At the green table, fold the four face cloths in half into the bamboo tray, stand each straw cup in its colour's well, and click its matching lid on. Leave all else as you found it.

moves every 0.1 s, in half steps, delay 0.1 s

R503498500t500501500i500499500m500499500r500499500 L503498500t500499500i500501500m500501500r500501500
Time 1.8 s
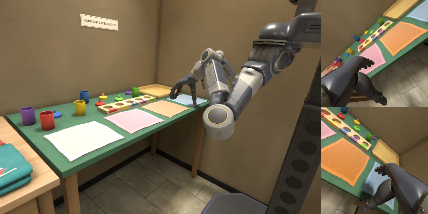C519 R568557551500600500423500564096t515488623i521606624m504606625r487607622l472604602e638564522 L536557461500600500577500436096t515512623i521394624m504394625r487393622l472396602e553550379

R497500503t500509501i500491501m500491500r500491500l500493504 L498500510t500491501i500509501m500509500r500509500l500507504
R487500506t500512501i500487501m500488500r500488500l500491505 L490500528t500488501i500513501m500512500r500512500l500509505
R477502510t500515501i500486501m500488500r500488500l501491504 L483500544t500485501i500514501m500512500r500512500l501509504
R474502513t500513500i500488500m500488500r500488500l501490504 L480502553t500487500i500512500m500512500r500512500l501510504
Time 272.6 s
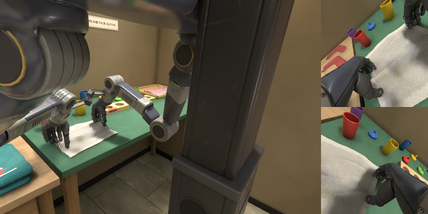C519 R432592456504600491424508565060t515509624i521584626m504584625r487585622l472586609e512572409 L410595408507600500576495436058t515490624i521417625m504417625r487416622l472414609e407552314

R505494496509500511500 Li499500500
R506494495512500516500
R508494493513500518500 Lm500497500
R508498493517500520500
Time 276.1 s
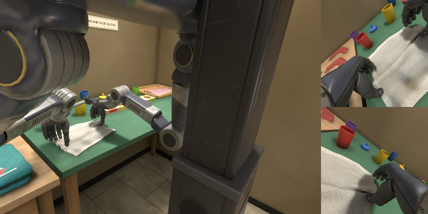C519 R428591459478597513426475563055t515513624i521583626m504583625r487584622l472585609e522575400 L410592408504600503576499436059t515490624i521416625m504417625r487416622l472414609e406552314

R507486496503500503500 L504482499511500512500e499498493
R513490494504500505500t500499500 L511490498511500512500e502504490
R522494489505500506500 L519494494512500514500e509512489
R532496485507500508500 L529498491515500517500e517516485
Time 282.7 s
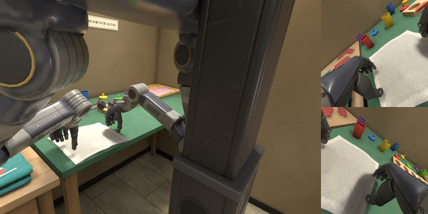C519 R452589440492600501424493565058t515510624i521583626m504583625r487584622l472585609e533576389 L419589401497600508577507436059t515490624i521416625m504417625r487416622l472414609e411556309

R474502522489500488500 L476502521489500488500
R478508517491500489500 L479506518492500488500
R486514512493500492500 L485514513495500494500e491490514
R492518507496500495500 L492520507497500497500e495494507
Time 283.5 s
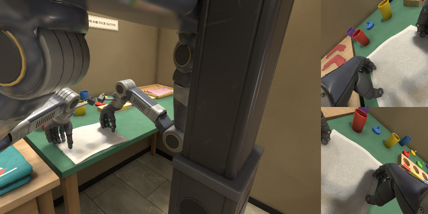C519 R446594445503600492424507564058t515510624i521583626m504583625r487584622l472585609e525576398 L414594406508600499576493436059t515490624i521416625m504417625r487416622l472414609e409554314

hold
hold
R505502496 L503500497
R508502493i500501500 L506500495
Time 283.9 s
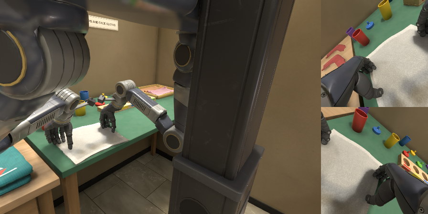C519 R446595445503600492424507564058t515510624i521583626m504583625r487584622l472585609e525576398 L414595406508600499576493436059t515490624i521416625m504417625r487416622l472414609e409554314

R511502491 L511500491
R512502489 L512500489i500501500m501501500
R514500488 L514500488
R515500487i500498500m500497500 L515500490
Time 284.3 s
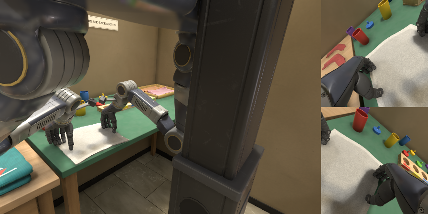C519 R447595444502600493424507564060t515510624i521585626m504585625r487584622l472585609e526576396 L415595404508600499576494436060t515490624i521416625m504415625r487416622l472414609e410555313

R515502487 L515500490
R515502490 L514500488m500502499
R515502490 L514500488m499503499
R512502489i500498499m500497499 L512500489
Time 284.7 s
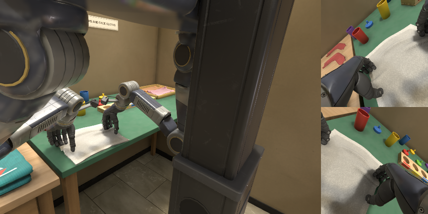C519 R450595442502600492424507564060t515510624i521584626m504585625r487584622l472585609e529576394 L418595402508600499576493436059t515490624i521416625m505416625r487416622l472414609e411556311

R511500491i500497499 L509500492
R509500492m500497500 L508500493
hold
R503500497i500500501 L503500497m500502500
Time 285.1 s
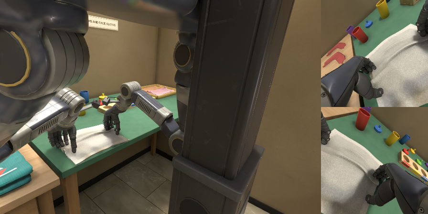C519 R452595440503600492424507564058t515510624i521582625m504583625r487584622l472585609e530576392 L420595401508600499576493436059t515490624i521416625m504417625r487416622l472414609e412557310

Ri500501501 Lm500502501
hold
Rt500504500i500496500m500495500r500496500l500497500 Lt500495500i500505500m500505500r500504500l500503500
R498502501t500505500i500495500r500495500l500496500 Lr500505500l500504500
R495502504t500505500i500495500m500495500r500495500l500496500 Lt500495500i500505500m500505500r500505500l500504500
R495500504t500504500i500495500m500495500r500495500l500496500 L500500500t500496500i500505500m500505500r500505500l500504500
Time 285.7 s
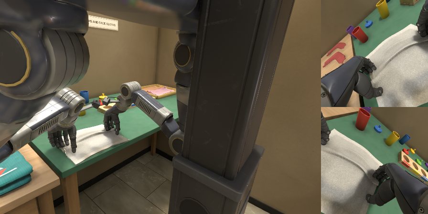C519 R451595440503600492424507564053t515513624i521580625m504581625r487580622l472583609e530576392 L420595401508600499576494436052t515487624i521420625m504420625r488419622l472417610e412557310

R495500504t500504500i500495500m500495500r500495500l500496500 L498500501t500496500i500505500m500505500r500505500l500504500
R495502504t500504500i500495500m500495500r500495500l500496500 Lt500496500i500505500m500505500r500505500l500504500
R495502504501500502500t499504500i500495500m500495500r500495500l500496500 L500500500t500496500i500505500m500505500r500505500l500504500
R495502504t499504500i500495500m500495500r500494500l500496500 Lt500496500i500505500m500505500r500505500l500504500
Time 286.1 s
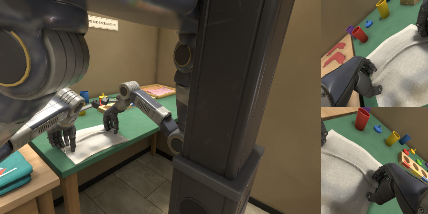C519 R450595441503600492424507564041t516518624i521574625m504575625r488574622l472578609e529576393 L419595401508600499576493436043t515482624i521425625m504424625r488425622l472422610e412557310

R497502503501500502500t500504500i500495500m500496500r500494500l500496500 Lt500496500i500505500m500505500r500505500l500504500
R497502503504500505500t500504500i500495500m500496500r500494500l500496500 L503502500t500496500i500505500m500506500r500505500l500504500
R498502501505500506500t500504500i500495500m500496501r500494500l500495500 Lt500496500i500506500m500506500r500505500l500504500
R498502501507500508500t500505500i500495500m500496501r500494500l500495500 L505502496t500496500i500506500m500506500r500505500l500505500
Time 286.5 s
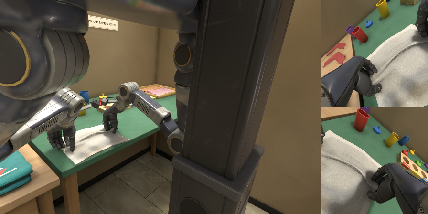C519 R449595443500600495423504564029t515523624i521566625m504568625r488566622l472572609e530576392 L419595401507600499576494436032t515477624i521430626m504429626r488433622l472428610e412557311

R497502503507500508500t500505500i500495500m500496501r500494500l500495500 L508502493501500502500t500496500i500506499m500506499r500505500l500505500
R498502501505502506500t500506500i500495500m500495500r500494500l500494500 L508502493t500496500i500507499m500507499r500505500l500506500
R498502501t500507500i500494500m500495500l500494500 L507502496t500496500i500506500r500505500l500506500
R497502503500500500500t500503500i500495500m500494500l500494500 L507502496501500502500t500496500m500505500r500505500l501506500e499498496
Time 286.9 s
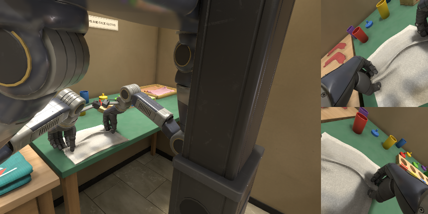C519 R448595443495600499424497565022t515525625i521561626m504563626r488558622l472565610e531576390 L420595400507600500576495436021t515472624i521437625m504435625r488439622l472434610e412557310

R495502504t500506499i500498500m500499500r500497500l501494500 L509502495503500503500t500496500i500505500m500505500l501506500e499500493
R495504504t502522494i500491497m500495498r500495500l501493500 L508502493503500503500t500495500m500505500
R497502503500500500500t504537486i499485493m500492496 L508502493503500503500t500495500m500506500
Rt505540482i499482492m500491496 L506502495503500503500t500495500i500504499
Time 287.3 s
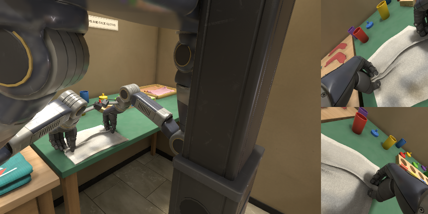C519 R447595444496600498424498565007t515534624i521554624m504558625r487554622l473556610e530576392 L421595400504600502577498436013t515468625i521440626m504439626r488443622l473441610e412558308

Rt504529486i499485493 L506502495503500503500t500493498i500507498m500503498r500504500l500504500
R501500502t503527487r500499500l500499500 Lt502479492i499514495m501507496r500506500l500505500
Rt502525489i496486494l500498500 Lt503471487i499519493m501510495
Rt503522491i498487495m501494498r500498500 Lt502478490i499516494m501508497
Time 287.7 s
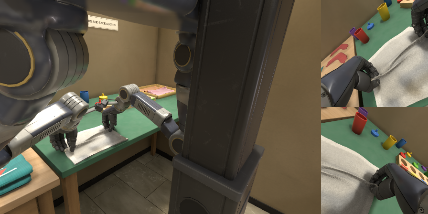C519 R447595444496600498424498565002t515538622i522554625m503556624r488552622l473554610e530576392 L422595399503600504577500436004t516461623i521442626m504442625r487447622l473445610e413558307

Rt502518493i498488496l500498500 Lt501481492i498515495
Rt502516495m501495499 L504502499t500483493i498513495m500506498l500501500
Rt502513496i499490497m500496499r500499500 Lt500485495i498512496
Rt502510497i500492497r500498500l500499500 Lt500488496i499511496m500505498r500502500l500501500
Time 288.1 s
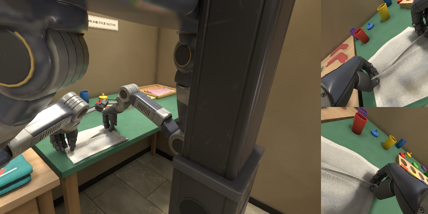C519 R447595444496600498424498565002t515538623i521555626m504555625r488550622l473552610e530576392 L422595399503600504577500436003t516461623i521443626m504443625r487448622l473447610e413558307

Rt501508498i500493498m500497499l500498500 Lt500491497i499509497l500501500
R502500499t501505499i499495499m500498500 L502502499t500495499i500507498m500504499l500501500
R502494499t501503499 L502494499t499497499i500506498m500503499
R502486499i500496499 L502486499t499497499
R502478499t501503500r500499500 L500478500t499498499l500501500
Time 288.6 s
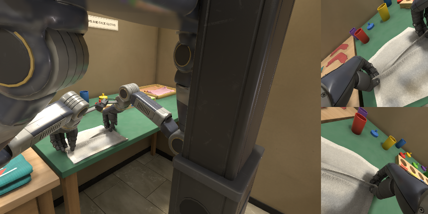C519 R447594444496600498424498565004t514535624i521554626m504555625r488549622l472550610e530576393 L422594399503600503577500436003t516462624i522444626m504443625r487450622l472448610e413558308

R502472499 L497472503i499503499
R502468499t501503500 L495468504t499498500m500502500
R503466500l500499500 L493466504501500502500
R501466502501500502500r500499500 L492466507503500503500
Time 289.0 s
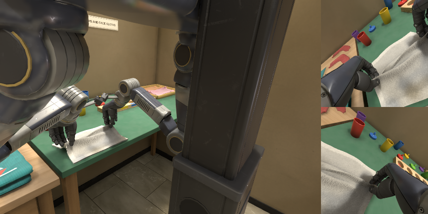C519 R447588444496600498424498565004t515535625i522554626m504555626r488548622l472550610e528576394 L421588400503600503577500436004t516464624i521445625m504444625r487450622l472449610e411557310

R500464500 L489466509504500505500r500501500e483484515
R500464500503500503500 L488464511504500505500
R500464500502500506500 L488462511504500505500t499498499
R500462500 L488462511504500505500
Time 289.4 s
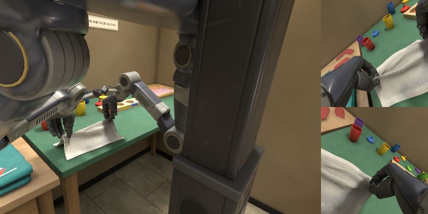C519 R446580444493600500424495565004t515535625i522554626m504555626r488547622l472549610e525576398 L418579403499600506577504436004t516463625i521445625m504444626r487451622l472449610e408553313

R500460500503500503500 L487460509504500505500
R498460501504500505500 L488460508504500505500i500502500
R498462501 L491462508502500506500
R498462501503500503500 L491462508t500498500e483478517
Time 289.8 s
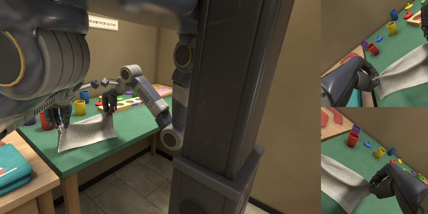C519 R446571445491600502424492565004t515535625i522554626m504555626r488547622l472549610e521575402 L415571405496600509576509436004t515464624i521446626m504445626r487451622l472449610e405550317

R498464501503500503500 L491462508503500503500e485478513
R498466501503500503500 L492466507503500503500e488484511
R498466501503500503500 L494468505503500503500r500501500l500501500e489486512
R498470501503500503500 L495470504503500503500i500502499
